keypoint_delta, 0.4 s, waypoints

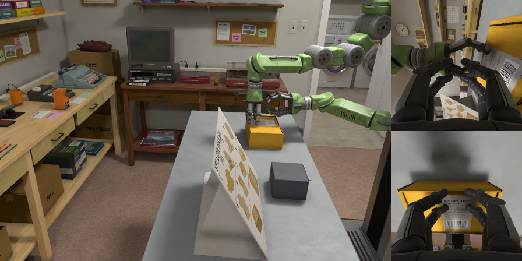R 263 551 1401, 0 100 0, 3 0 100, 31, tips 18 -23 147, 18 23 147, -18 27 147, -18 -26 147. L 331 480 1399, -100 6 3, 6 100 0, 15, tips 19 16 147, 18 -15 146, -18 -15 147, -18 15 147. Base. Camera 1522, 0 40 92, 100 -1 0

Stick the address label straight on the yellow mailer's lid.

R506511502497500495496501504t500500501i500500500m500496499r500502499 L499495501500502498501493498t500500500m500499500r500500500 B500500500
